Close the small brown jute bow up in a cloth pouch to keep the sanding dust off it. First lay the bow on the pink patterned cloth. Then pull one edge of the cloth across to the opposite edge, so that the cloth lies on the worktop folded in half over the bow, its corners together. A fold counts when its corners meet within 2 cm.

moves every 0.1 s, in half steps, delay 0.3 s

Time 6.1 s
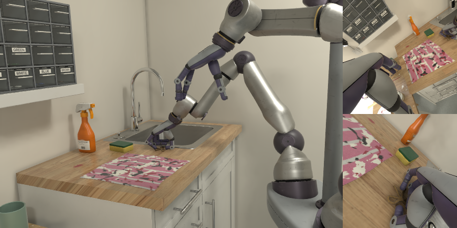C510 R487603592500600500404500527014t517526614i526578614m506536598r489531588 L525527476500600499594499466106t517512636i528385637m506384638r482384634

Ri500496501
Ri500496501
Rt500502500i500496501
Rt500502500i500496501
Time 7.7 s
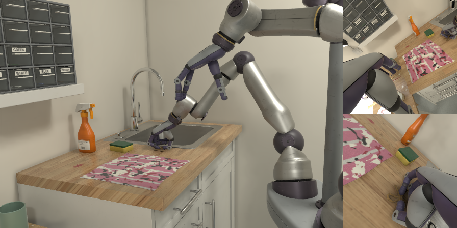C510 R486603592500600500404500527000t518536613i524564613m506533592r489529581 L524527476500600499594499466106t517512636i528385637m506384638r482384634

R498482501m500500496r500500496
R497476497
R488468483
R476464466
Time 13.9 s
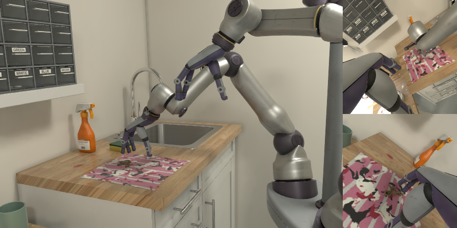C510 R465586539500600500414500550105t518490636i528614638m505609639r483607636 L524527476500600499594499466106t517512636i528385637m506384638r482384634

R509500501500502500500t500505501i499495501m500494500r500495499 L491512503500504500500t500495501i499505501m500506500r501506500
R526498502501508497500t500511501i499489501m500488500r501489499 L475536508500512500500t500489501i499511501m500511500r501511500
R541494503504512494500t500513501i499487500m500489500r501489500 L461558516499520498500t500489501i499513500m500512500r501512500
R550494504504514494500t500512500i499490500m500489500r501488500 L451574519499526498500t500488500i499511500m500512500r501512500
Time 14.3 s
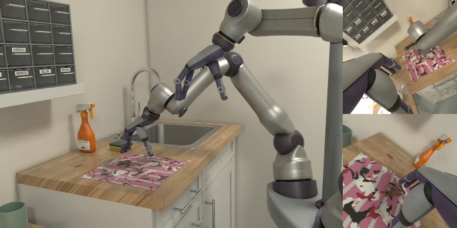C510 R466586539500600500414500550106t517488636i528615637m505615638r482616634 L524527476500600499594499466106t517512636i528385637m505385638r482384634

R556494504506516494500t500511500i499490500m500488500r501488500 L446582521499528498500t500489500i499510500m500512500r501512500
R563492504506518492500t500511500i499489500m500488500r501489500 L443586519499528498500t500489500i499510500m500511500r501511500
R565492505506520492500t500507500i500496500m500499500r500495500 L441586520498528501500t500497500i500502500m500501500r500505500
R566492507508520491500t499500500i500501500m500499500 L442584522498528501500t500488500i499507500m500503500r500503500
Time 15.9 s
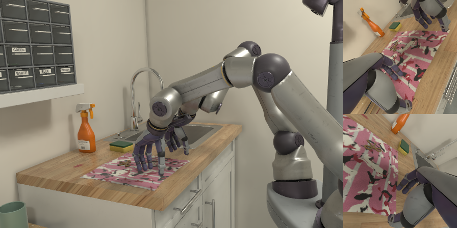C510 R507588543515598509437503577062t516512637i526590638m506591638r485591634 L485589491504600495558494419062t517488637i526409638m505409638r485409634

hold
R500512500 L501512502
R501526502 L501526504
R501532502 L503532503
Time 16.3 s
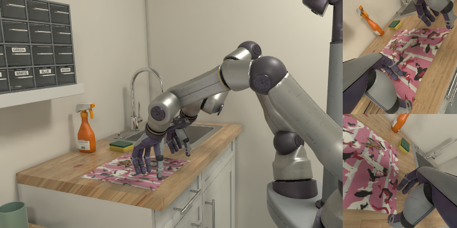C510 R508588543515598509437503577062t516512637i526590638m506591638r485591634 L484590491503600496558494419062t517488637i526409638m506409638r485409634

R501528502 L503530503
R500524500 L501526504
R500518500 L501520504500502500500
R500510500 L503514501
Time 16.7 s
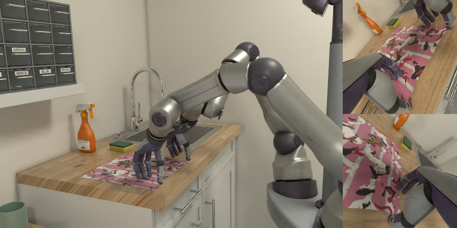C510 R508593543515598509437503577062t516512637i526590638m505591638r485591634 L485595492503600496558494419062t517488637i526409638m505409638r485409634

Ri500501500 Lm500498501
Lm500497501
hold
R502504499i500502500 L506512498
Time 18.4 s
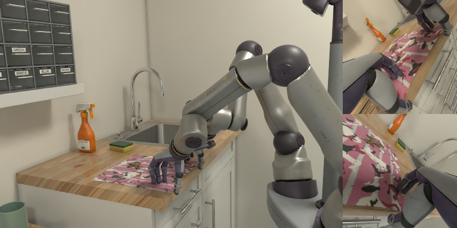C510 R519598537501597525438481576062t516512637i526590638m506591638r485591634 L498599486490599513557516419063t517488637i526409638m505407638r485409634

hold
hold
R504502501500500500500t500505500i499494500m500495500r500495500 L506504498502500499500t500496500i500505500m500506500r500505500
R506502500503500501500i499495500 L508504499
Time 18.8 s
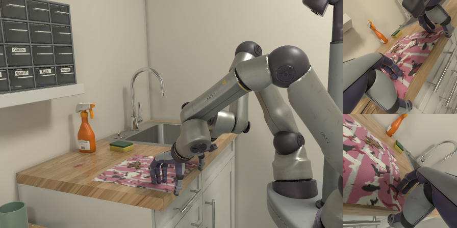C510 R519598537500596527438479576062t516512637i526590638m506591638r485591634 L498599486489598515557519420063t517488637i526409638m505408638r485409634

R508500499t500505500m500495500r500495500 L508504499t500496500i500505500r500505500
R506500500t500504500i500495500m500494500r500495500 L508504499t500496500i500505500m500506500r500505500
R506500500500500500500t500504500i500495500m500494500r500495500 L508502499500502500500t500496500i500505500r500505500
R506498500t500504500i500495500m500494500r500495500 L509502501t500496500i500505500m500506500r500505500
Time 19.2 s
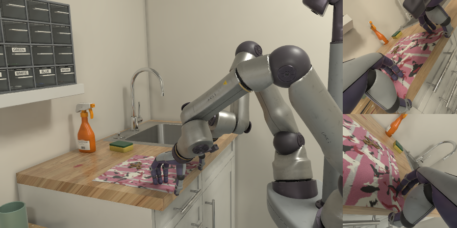C510 R520598537499596528438478575054t517516637i526587638m505586638r485587634 L499599486488598516557520420056t517485637i526414638m505411638r485413634

R506496500t500504500i500495500m500494500r500495500 L509500501499500498500t500495500i500505500m500506500r500505500
R506494498t500504500i500495500m500494500r500495500 L506498500t500495500i500505500m500506500r500505500
R501492497t500504500i500495500m500494500r500495500 L504494499t500495500i500505500m500506500r500505500
R497490499497500499500t500504500i500495500m500494500r500495500 L500492500497500497500t500495500i500505500m500506500r500505500
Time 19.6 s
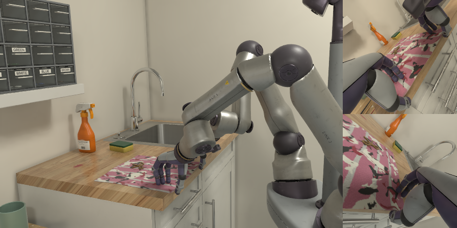C510 R521598537499596528438478575042t517521637i525581638m505578638r486580634 L500599486488598516556520420045t517480637i525420638m505417638r486420634

R496490501494502494500t500504500i500495500m500494500r500495500 L498490501494500496500t500495500i500505500m500506500r500505500
R494492502490502491500t500504500i500495500m500494500r500495500 L494492502491502492500t499494500i500505500m500506500r500505500
R492494503489500491500t500504500i500495500m500494500r500495500 L492492503486500490500t499494500i500505500m500506500r500505500
R491494503491498492500t500504500i500495500m500494500r500495500 L491494505486500490500t500494500i500505500m500506500r500505500
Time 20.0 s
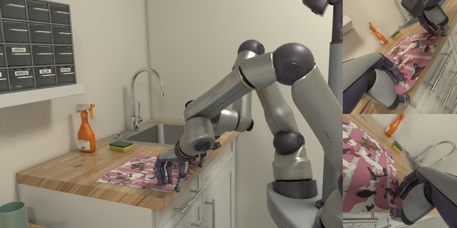C510 R521596537500596527438479576031t517525637i525575638m505571638r486575634 L501597485490598515557518420033t517474637i525426638m505424638r486425634

R492492501t499505500i500495500m500494500r500495500 L491492505t500494500i500505500m500506500r500505500
R494494500501500502500t499505500i500495500m500494500r500495500 L492494501t500494500i500505500m500506500r500505500
R497494499503502503500t500505500i500495500m500494500r500495500 L496492499t500494500i500505500m500506500r500505500
R497494499503500503500t500505500i500495500m500494500r500495500 L495492498501500504500t500494500i499505500m500506500r500505500
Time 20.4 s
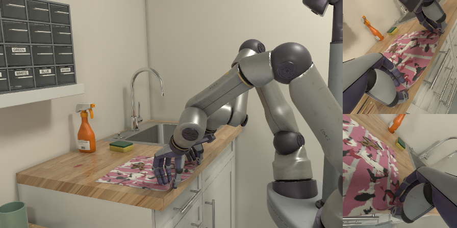C510 R520595537507598520437489577018t517531637i524568638m506563638r487568634 L499596485497600506557507418017t517466637i524433638m505432638r487433634

R497494497506500504500t500505500i500495500m500494500r500495500 L497494497t500494500i499505500m500506500r500505500
R499496496506500506500t500505500i500495500m500495500r500495500 L497496497503500503500t500494500i499505500m500506500r500505500
R499496496509500508500t500505500i500495500r500494500 L497496497505498502500t500494500i499506500m500506500r500505500
R499496498509500508500t500505500i500495500r500494500 L499494496505500502500t500493499i499506499m500506499r500505500
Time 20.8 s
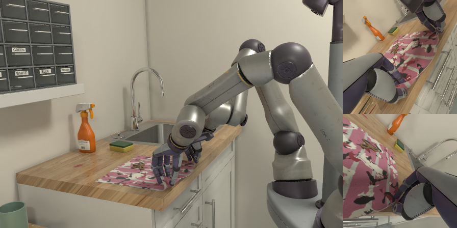C510 R519593537504598522437486577007t517536637i523562638m505556638r487562634 L498594485495600507557508418005t517460637i523438638m506439638r487438634

R499498498506500504500t500506500i500495500r500495500 L499496498t500493499m500502499r500505500
R498498501503500501500t500506500i500495499 L496496501501500502500t501485495i499509497m500505497
R493492504t500507499 L491492505t503474490i499515494m500508496
R487486506t500508497i500495498m500497498 L487488506t504467484i498520491m500511494
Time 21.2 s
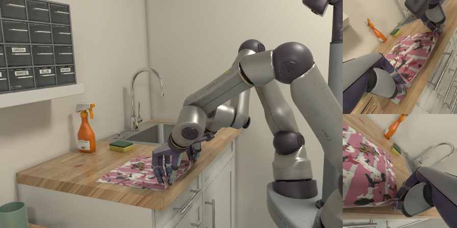C510 R519593536499596528438478576000t517541637i523556638m505553639r488554634 L498593485493599510557512419000t516457638i523442639m505444639r488445634

R491490505t501519493i499488495m500494496 L491490505t504468485
R496496501t503529488i499482493m500491495
Rt503532486i498481492m500490494
hold
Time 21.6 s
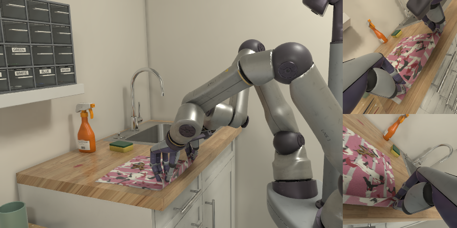C510 R517591537499596528439477576000t517542638i523556638m505553639r488553634 L496592486493599510557512419000t516454637i523443639m506444639r488447634

hold
hold
hold
hold
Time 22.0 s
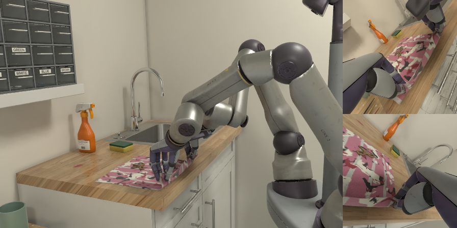C510 R517590537499596528439477576000t517543637i523555638m505553638r488553634 L496591486493599510557512419000t515454637i523443639m506443639r488447634

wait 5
R482486508499496503500 L484486508502496499500
R463472517499490503500 L465470516503490501500
R449460524496486501500 L449458524503484501500
R438454528493482504500 L438452528503480503500
R428460535491478505500 L429460533501476504500
R420468538491472505500 L419468536502472506500
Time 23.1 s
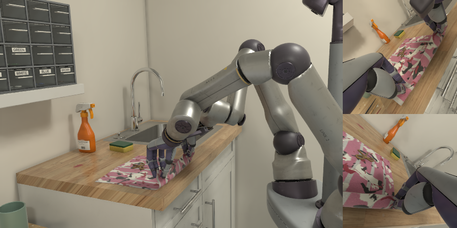C510 R513588539498596528436477574000t517543637i523555638m506553638r488553634 L492588487492599510560513421000t515454637i523443639m506443639r488447634

R417484541492470507500 L416486537504468505500
R415498542492468507500 L414498538504466505500
R414514540492470507500 L416514539504470505500
R416524539490474508500 L416524539504474507500
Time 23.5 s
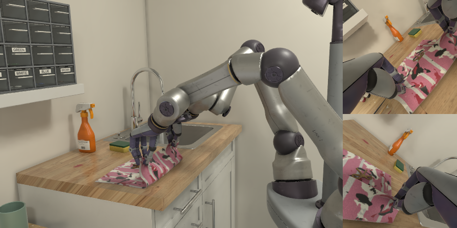C510 R498579546492597521426480564000t517543637i523555638m506553638r488553634 L477580494489599510572515433000t515454637i523443639m505443639r488447634

R423536535491480505500 L423536535504478505500
R433542532495484504500 L431542528501484504500
R443546524497490503500 L442544522501490504500
R456544519497494503500 L455542517501494504500
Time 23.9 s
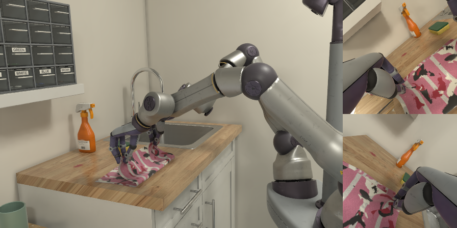C510 R479581554484598513415480548000t516543637i523555638m506553638r488553634 L459582502484598509585518451000t515454637i523443638m505443639r488447634

R468540513 L466538512501496502500
R482532508 L479530507
R491518503 L488516502
L496506501
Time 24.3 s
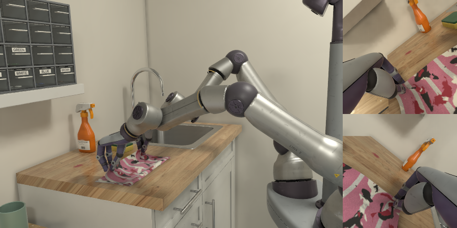C510 R467590560482598509411480541000t516543637i523555638m506553638r488553634 L446591508481598509589521459000t515454637i523443638m505443639r488447634

hold
hold
R506500500 L506500498
R511500501 L514500497
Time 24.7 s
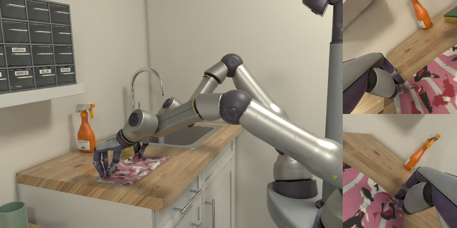C510 R464594561481598509411479541000t516543637i523555638m506553638r488553634 L444595509481598509589521459000t515454637i523443638m506443639r488447634

R511500501 L516500499
R509500501 L515502499
L510500499
hold
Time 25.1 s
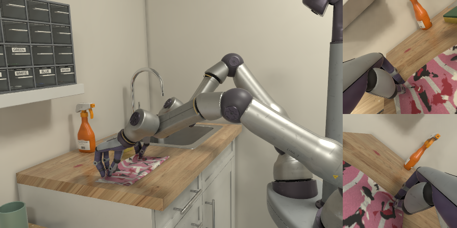C510 R465594561481598509411479541000t516543637i523555638m505553638r488553634 L445595508481598509589521459000t515454637i523443638m506443639r488447634

hold
hold
hold
R514486493 L513486495
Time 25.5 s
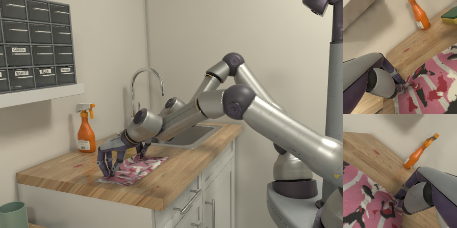C510 R466594561481598509411479541000t516543637i523555638m505553638r488553634 L447595508481598509589521459000t515454637i523443638m506443639r488447634

R529470486 L530470488
R538456483 L540454482
R542452481 L543452479
R542454481 L544454481
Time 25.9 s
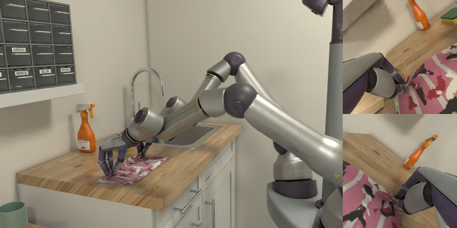C510 R469591560481598509411479541000t516543637i523555638m506553638r488553634 L450592507481598509589521459000t515454637i523443639m506443639r488447634

R537460483 L538462483
R529466486 L533468486
R522476490 L524476490
R504498499 L506498498
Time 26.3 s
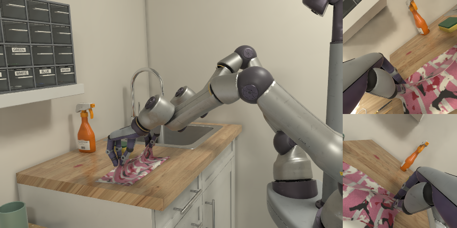C510 R477582556481598509411479541000t516543637i523555638m505553638r488553634 L458583503480598509589521460000t515454637i523443639m506443639r488447634

R484518508 L486520507
R468534513 L469536515
R463540517 L464538519
R463540517 L463540517
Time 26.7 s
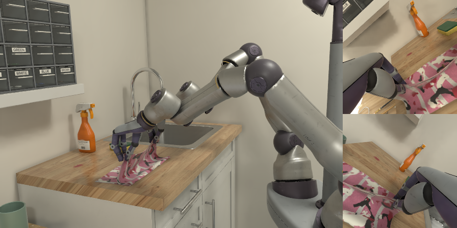C510 R480579555481598509411479541000t516543637i523555638m506553638r488553634 L461580502481598509589521459000t515454637i523443639m506443639r488447634

R465538516 L465538514
R470532512 L470534512
R476530510 L474528511
R482524508 L480522509
